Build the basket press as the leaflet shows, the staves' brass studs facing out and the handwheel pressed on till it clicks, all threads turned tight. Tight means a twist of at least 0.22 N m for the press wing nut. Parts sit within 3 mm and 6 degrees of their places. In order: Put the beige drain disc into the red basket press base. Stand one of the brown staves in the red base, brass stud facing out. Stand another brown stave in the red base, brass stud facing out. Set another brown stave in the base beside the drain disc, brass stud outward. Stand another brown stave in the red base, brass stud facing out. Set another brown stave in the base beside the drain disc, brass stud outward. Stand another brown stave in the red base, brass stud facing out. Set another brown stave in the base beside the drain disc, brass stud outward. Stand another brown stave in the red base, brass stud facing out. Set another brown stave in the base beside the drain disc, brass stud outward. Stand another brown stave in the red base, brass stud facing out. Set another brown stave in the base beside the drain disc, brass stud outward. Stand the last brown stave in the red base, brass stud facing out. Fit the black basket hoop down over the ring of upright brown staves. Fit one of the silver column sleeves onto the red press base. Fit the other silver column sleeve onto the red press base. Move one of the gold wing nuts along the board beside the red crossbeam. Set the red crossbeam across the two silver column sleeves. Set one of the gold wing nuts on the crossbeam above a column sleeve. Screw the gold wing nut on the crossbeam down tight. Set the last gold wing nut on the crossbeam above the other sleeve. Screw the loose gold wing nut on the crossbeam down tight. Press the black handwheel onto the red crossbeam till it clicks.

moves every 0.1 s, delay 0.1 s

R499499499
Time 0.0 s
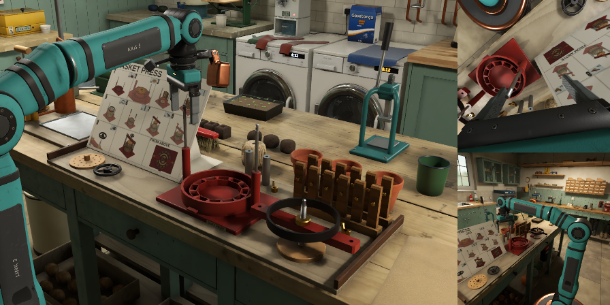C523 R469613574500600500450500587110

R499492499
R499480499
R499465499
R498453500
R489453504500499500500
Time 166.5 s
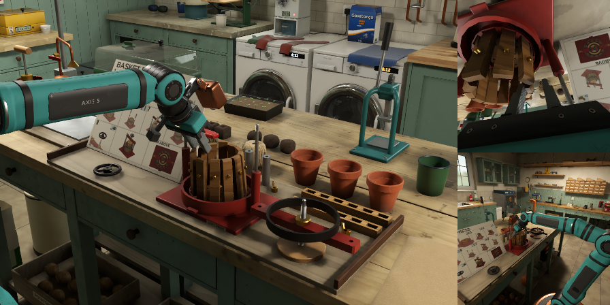C523 R481629557534584543422500563025

R497499501500500500476
hold
hold
hold
hold
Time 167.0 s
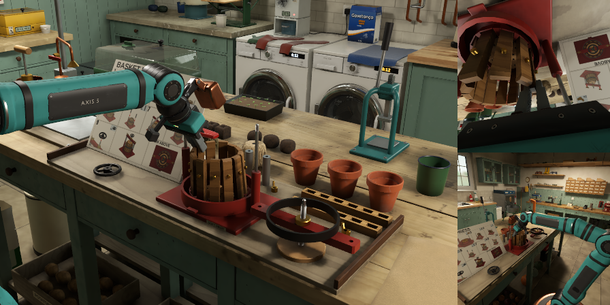C523 R481629557534584543422500563011

hold
hold
hold
hold
hold
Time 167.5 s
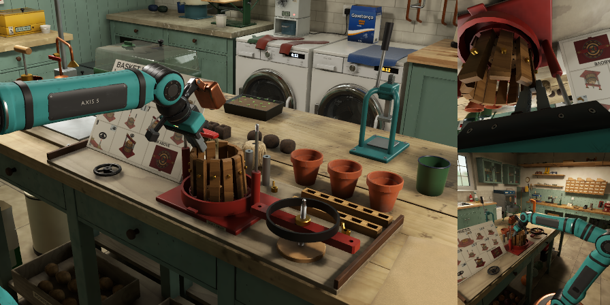C523 R481629557534584543422500563011

hold
hold
R499499500500500500513
hold
hold
hold
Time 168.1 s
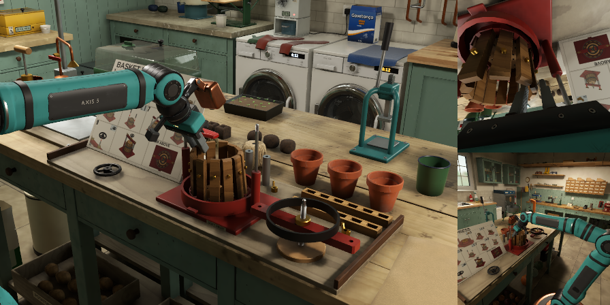C523 R481629557534584543422500563024

R499499499
R499492499
R499481499
R500465498497503503500
R501451495493508506520
R504448491488513511500
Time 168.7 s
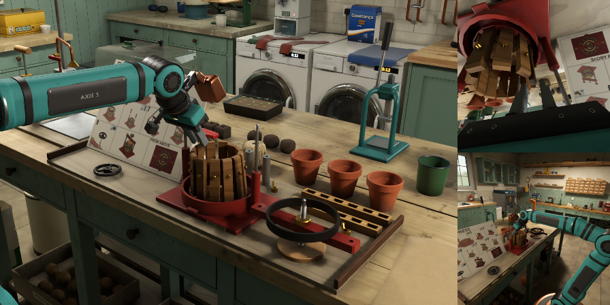C523 R481623557534585541423500564025

R508455486486516513500
R515473482485518516500
R522494479485519518500
R523512487485521520500
R520524502485522522500
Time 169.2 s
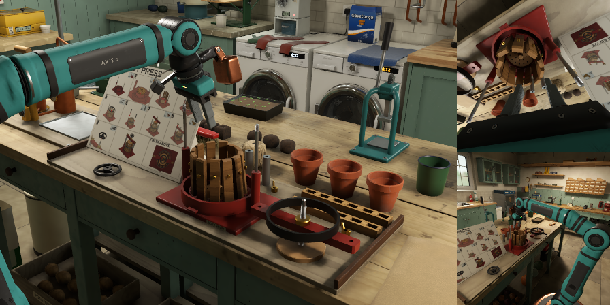C523 R486611551522596518439499579044

R509528518486521521500
R498527530488519520500
R492524528492514515500
R491521519495509510500
R495520508
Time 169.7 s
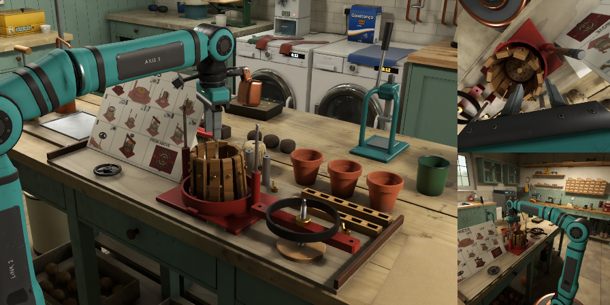C523 R488621559498600499462500592044

R497520502
R499518500
R499514499500500501490
R499509500
R498504502500500500486
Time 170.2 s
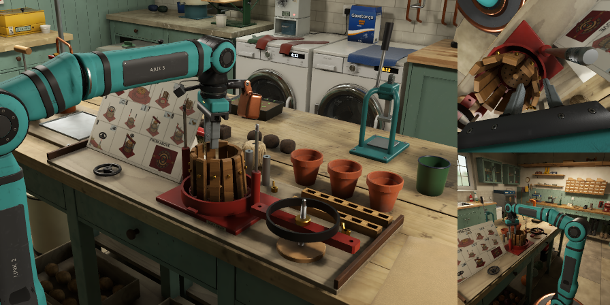C523 R487629560495600498464500593034

R498501503
R498499503500500500476
hold
hold
hold
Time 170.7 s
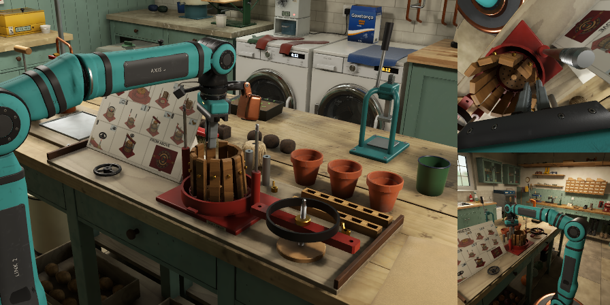C523 R487629561495600498464500593011

R499499499501500499513
hold
hold
R499499500500500500500
hold
hold
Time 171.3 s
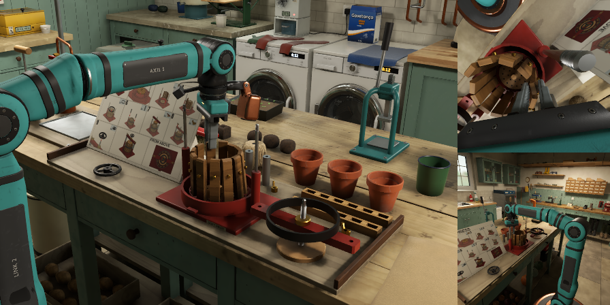C523 R487629561495600498464500593024

hold
R500494498
R500486498
R500479494501502498500
R501476486502506496520
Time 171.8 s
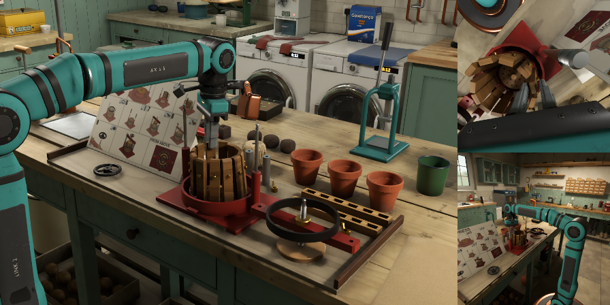C523 R487627561495600498464500593024

R502474474503512491500
R505473461504520485500
R507473451504526479500
R508472444503531475500
R508475444502529476500
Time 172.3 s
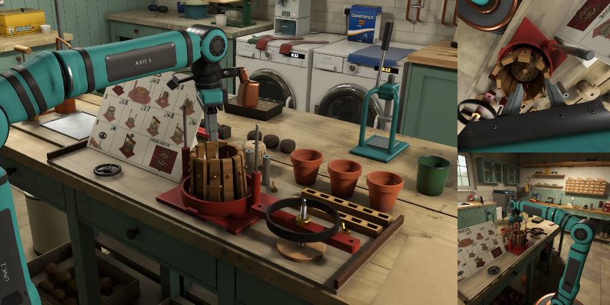C523 R488618551509600502481500598044

R506479448500525479500
R505489459499518485500
R503499472499511490500
R501515484499506495500
R500529493
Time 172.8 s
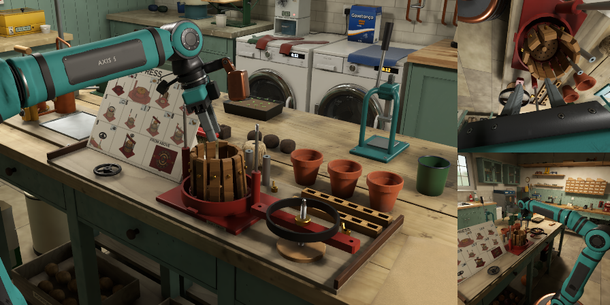C523 R491612533534594496513499599044

R499535497
R499532499
R499526499
R499522499
R499518499
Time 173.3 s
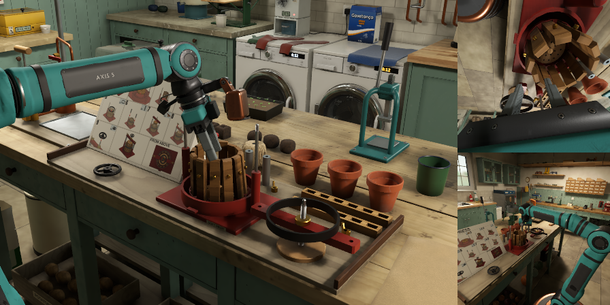C523 R491623531535593495516500599044

R499514500500500500490
R499509499
R498504497500500500489
R498501495
R498499495500500500476
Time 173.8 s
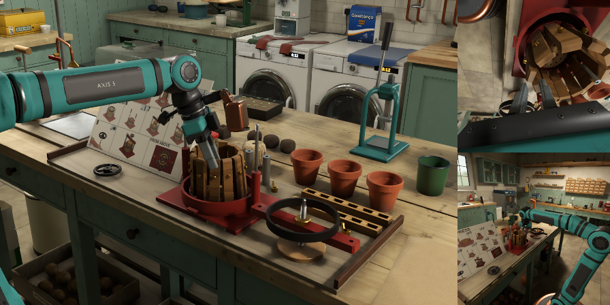C523 R491629531535593495516500599025

hold
R500499499500500500539
hold
hold
hold
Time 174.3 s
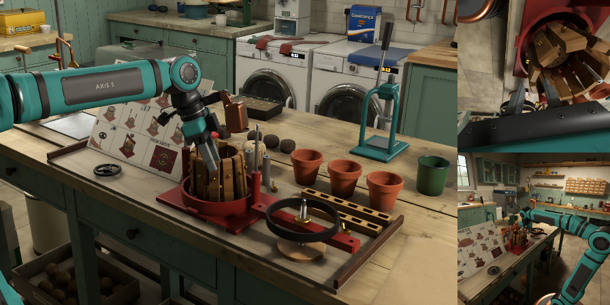C523 R491629530535593495516500599047

hold
R502499500500494497500
R507499502500486494500
R513499503500476490500
R517499504501469486494
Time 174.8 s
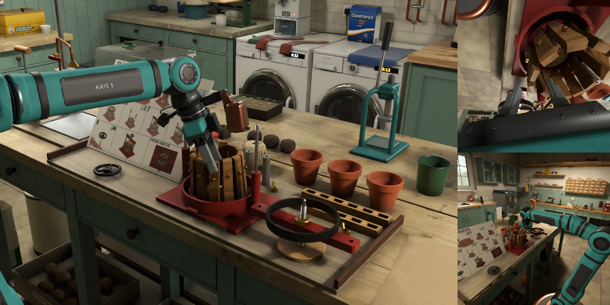C523 R492629530537593496511500599050

R518499505502467485500
R516498504503468485488
R513498502502475488500
R509498499502485493490
R504499497
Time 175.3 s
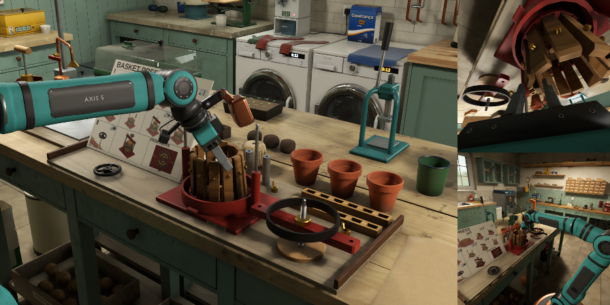C523 R498629532551585516470500595034

R502499497501498499476
R500499497
hold
R499499499
hold
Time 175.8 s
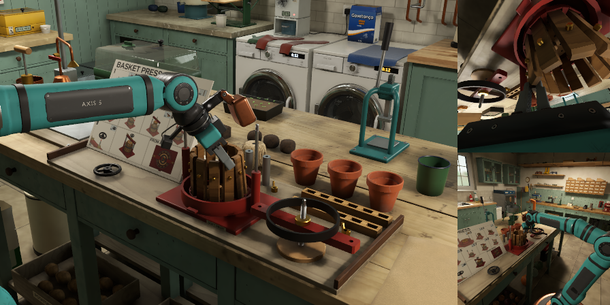C523 R500629531552583520464500593011

hold
hold
hold
hold
hold
